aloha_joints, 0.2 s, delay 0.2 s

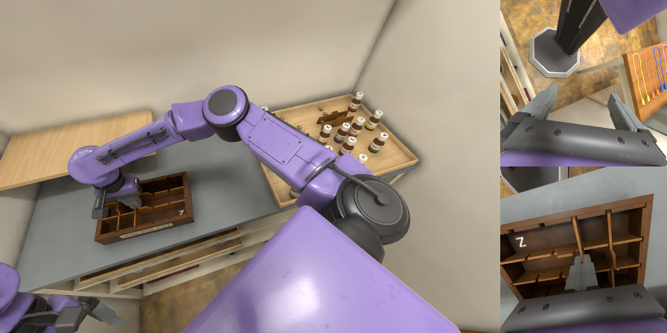R joints 95 5 69 69 -52 -86 115, 540 26 63, 0 1 -100, 48 88 1, 3. L joints 167 0 10 139 22 -68 66, 239 200 165, -50 1 -86, -54 77 32, 94. Torso joints 735. Base. Head -44 55. Camera 102 -50 640, 41 -40 -82, -69 -72 0
[2.913, 0.001, 0.176, 2.424, 0.379, -1.189, 1.151, 1.00, 1.657, 0.083, 1.202, 1.204, -0.914, -1.500, 2.005, 0.03, 0.735, 0.000, 0.000, 0.000, -0.768, 0.963]

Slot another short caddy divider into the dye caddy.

[2.912, 0.001, 0.175, 2.423, 0.379, -1.190, 1.151, 1.00, 1.646, 0.078, 1.192, 1.196, -0.926, -1.482, 1.997, 0.00, 0.735, 0.000, 0.000, 0.000, -0.767, 0.963]
